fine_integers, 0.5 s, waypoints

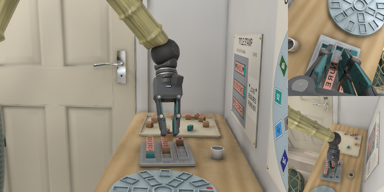R 615 -250 889, -17 -40 -90, -92 40 0, 21. Camera 147 -1005 1150, 45 87 -18, 89 -46 -1
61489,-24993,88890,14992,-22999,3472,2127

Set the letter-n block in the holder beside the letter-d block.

59883,-26490,88448,14097,-23255,3493,1768
